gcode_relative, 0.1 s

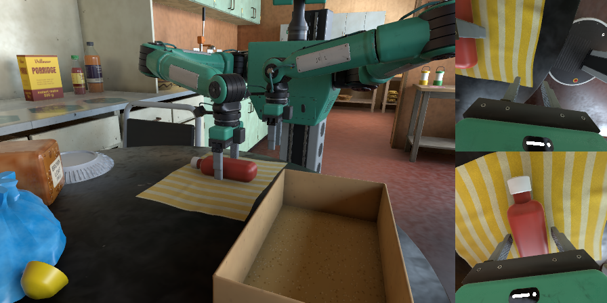R 579 14 23, 0 0 -100, -99 -11 0, 84. L 409 75 60, 1 0 -100, -99 -11 -1, 46. Base. Camera 1193 390 303, -81 -50 -31, -52 85 0

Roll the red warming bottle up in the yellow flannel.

T1 G91 G1 X0.2 Y0.1 Z8.8
